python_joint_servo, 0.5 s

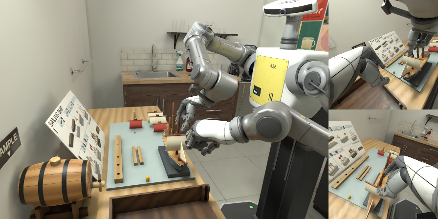R joints 113 4 -97 72 -89 103 -4, 542 130 212, 38 1 -93, 10 -99 3, 24, tips 14 23 134, 17 79 135, 6 48 77, -11 43 70. L joints 3 66 3 134 75 -52 24, 531 310 218, 14 -45 -88, -88 35 -32, 18, tips 15 -27 135, 17 -75 136, 7 -47 80, -11 -43 71. Torso joints 753. Base. Camera 721 843 536, -15 -93 -34, -99 15 2
right.servo_j([1.979, 0.062, -1.697, 1.256, -1.551, 1.802, -0.069])
right.gripper.move(0.024)
right.move_thumb(0.014, 0.023, 0.134)
right.move_index(0.017, 0.079, 0.135)
right.move_middle(0.006, 0.048, 0.077)
right.move_ring(-0.011, 0.043, 0.070)
left.servo_j([0.056, 1.147, 0.059, 2.341, 1.314, -0.907, 0.424])
left.gripper.move(0.018)
left.move_thumb(0.015, -0.027, 0.135)
left.move_index(0.017, -0.075, 0.136)
left.move_middle(0.007, -0.047, 0.080)
left.move_ring(-0.011, -0.043, 0.071)
torso.move(0.753)
base.move(0.000, 0.000, 0.000)

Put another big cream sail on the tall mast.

right.servo_j([2.052, 0.094, -1.724, 1.368, -1.461, 1.773, -0.001])
right.gripper.move(0.023)
right.move_index(0.017, 0.078, 0.135)
right.move_middle(0.007, 0.048, 0.080)
right.move_ring(-0.011, 0.043, 0.071)
left.servo_j([0.056, 1.146, 0.058, 2.342, 1.313, -0.907, 0.425])
